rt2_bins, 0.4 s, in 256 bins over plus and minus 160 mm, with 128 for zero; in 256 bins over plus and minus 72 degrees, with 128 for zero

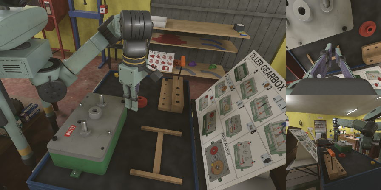R 577 -207 130, 0 1 -100, 53 85 1, 9. Base. Camera 558 -651 480, 9 81 -58, 100 -7 6

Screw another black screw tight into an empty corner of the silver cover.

0 91 66 135 128 128 203 255 128 128 128
